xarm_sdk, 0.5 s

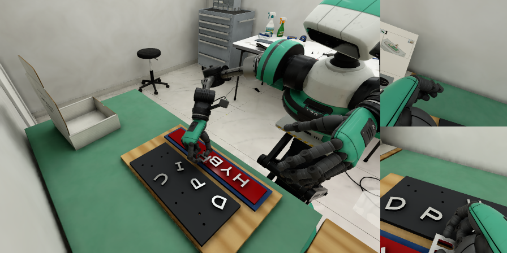R 483 -143 63, -5 46 -89, 99 11 0, 10, tips 18 29 107, 18 63 109, 6 45 63, -10 42 56, -22 41 51. L 471 92 305, 40 -71 -58, -86 -51 4, 96, tips 15 12 123, 21 -106 124, 4 -106 125, -13 -107 122, -28 -104 102. Camera 786 207 573, -46 -64 -62, -81 59 -1
right.set_servo_cartesian([482.9, -143.3, 62.8, 179.7, -27.6, 96.6])
right.set_gripper_position(93)
right.move_thumb(17.8, 28.7, 107.2)
right.move_index(17.6, 63.0, 108.6)
right.move_middle(6.3, 45.3, 63.0)
right.move_ring(-10.0, 42.3, 56.2)
right.move_little(-21.6, 41.5, 51.3)
left.set_servo_cartesian([471.3, 92.3, 305.1, 176.5, -54.7, -56.6])
left.set_gripper_position(850)
left.move_thumb(15.0, 12.0, 123.1)
left.move_index(21.1, -105.6, 124.2)
left.move_middle(4.0, -106.2, 125.3)
left.move_ring(-12.6, -106.9, 121.5)
left.move_little(-28.1, -104.4, 102.2)

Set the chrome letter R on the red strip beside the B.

right.set_servo_cartesian([448.6, -180.5, 46.5, 180.0, -27.5, 95.3])
right.set_gripper_position(0)
right.move_thumb(17.6, 31.7, 105.2)
right.move_index(18.6, 57.0, 105.5)
right.move_middle(6.3, 45.1, 63.2)
right.move_ring(-10.2, 42.8, 55.7)
right.move_little(-21.0, 40.6, 52.0)
left.set_servo_cartesian([471.0, 92.5, 305.0, 176.5, -54.7, -56.6])
